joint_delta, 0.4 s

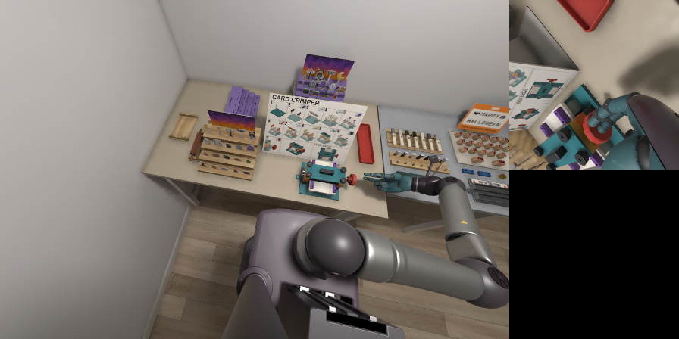R joints 91 100 71 68 143 -84 -135, 409 -259 145, -1 100 0, 34 0 -94, 65, tips 15 7 125, 24 86 126, 7 87 125, -10 41 66, -22 39 60. Torso joints 867. Base. Camera 1 162 881, 42 8 -90, 19 -98 0

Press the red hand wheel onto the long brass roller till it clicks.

done
